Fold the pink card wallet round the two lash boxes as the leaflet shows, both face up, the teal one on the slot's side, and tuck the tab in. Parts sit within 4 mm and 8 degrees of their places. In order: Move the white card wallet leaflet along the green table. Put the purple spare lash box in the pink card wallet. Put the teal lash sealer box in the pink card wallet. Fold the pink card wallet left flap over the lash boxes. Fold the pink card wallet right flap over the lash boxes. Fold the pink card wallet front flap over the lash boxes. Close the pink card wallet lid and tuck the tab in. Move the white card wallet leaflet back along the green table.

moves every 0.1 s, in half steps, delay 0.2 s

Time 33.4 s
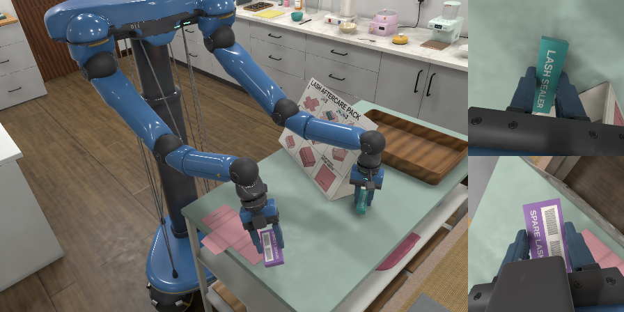C537 R509703414526592470404527499051e435663483 L588720473500600500408500539029e530663528

R500462500e500460500 L500462500e500460500
R500462500e500460500 L500462500e500460500
R500460500e500460500 L498458501e500462500
R498458501e500462500 L498458501e500462500
R498460501e500462500 L500460500e500462500
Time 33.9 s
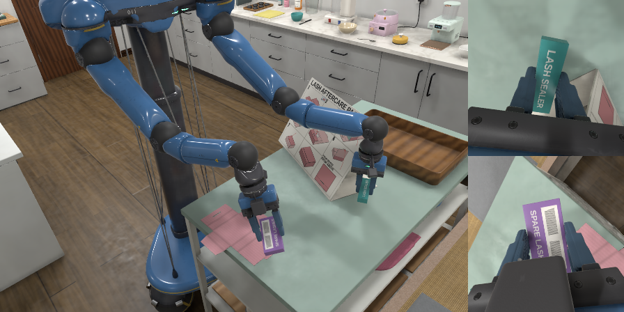C537 R509691414526592470404527499051e435652483 L588708473500600500408500539029e530651528

R498462501e500462500 L500462500e500462500
R500464500e500462500 L500462500e500462500
R500464500e500462500 L500464500e500462500
R500462500e500462500 L500462500e500462500
R500460500e500462500 L499462503e498462501
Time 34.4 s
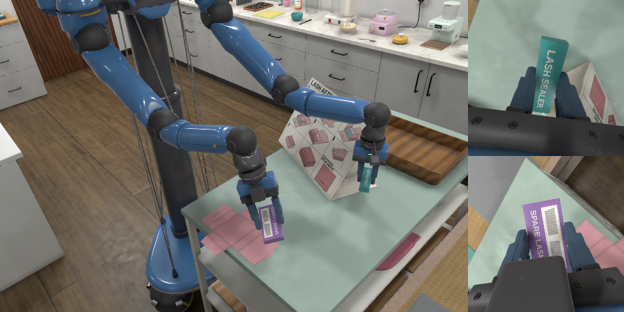C537 R509680414526592470404527499051e435641483 L588697473500600500408500539029e530641528

R498468501e498462501 L499468503e498462501
R498482501e498472501 L498482501e500470500
hold
L500498500
hold
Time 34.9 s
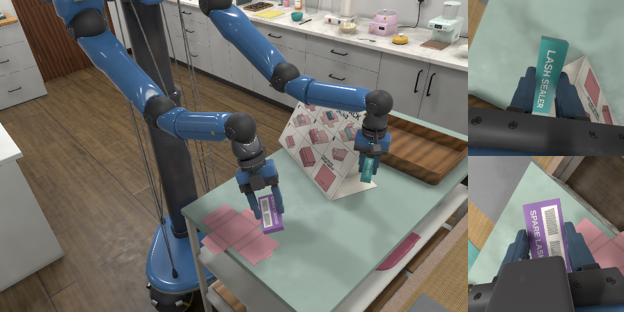C537 R509672414526592470404527499051e435632483 L588689473500600500408500539029e530631528

hold
L500498500
R497498504500496500500 L495498498500506500500
R494506506499488503500 L484498491500518500500
R489514506501478506500 L471498484500534500500
